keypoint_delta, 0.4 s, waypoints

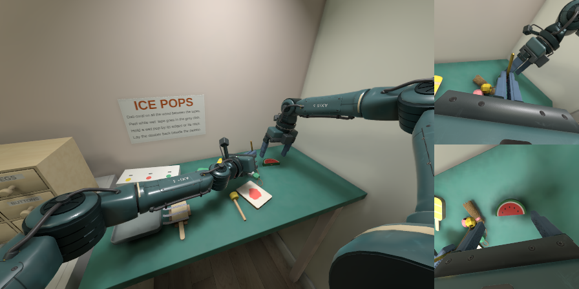R 243 336 533, -13 99 7, 96 11 25, 99. L 136 299 476, 64 11 76, 74 -33 -58, 4. Base. Camera 400, 0 48 88, 100 0 0

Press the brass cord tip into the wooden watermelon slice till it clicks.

R491510510526515494532492472 L500500500496501503503498498 B500500500
